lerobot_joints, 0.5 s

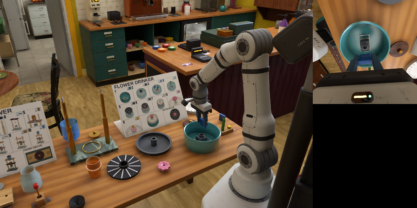R joints 20 9 127 -10 47 -84, 400 -145 133, -9 -11 -99, 94 -33 -5, 39. Torso joints 394. Base. Camera -172 786 818, 61 -63 -48, -73 -69 -1
{"j1.pos": 20.1, "j2.pos": 9.3, "j3.pos": 127.3, "j4.pos": -10.0, "j5.pos": 46.8, "j6.pos": -84.0, "grip.pos": 36, "t1.pos": 394.2, "forward.pos": 0.0, "left.pos": 0.0, "turn_left.pos": 0.0}

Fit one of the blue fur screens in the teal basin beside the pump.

{"j1.pos": 13.6, "j2.pos": 17.0, "j3.pos": 130.7, "j4.pos": -12.8, "j5.pos": 37.2, "j6.pos": -74.1, "grip.pos": 0, "t1.pos": 394.3, "forward.pos": -0.1, "left.pos": 0.0, "turn_left.pos": 0.0}
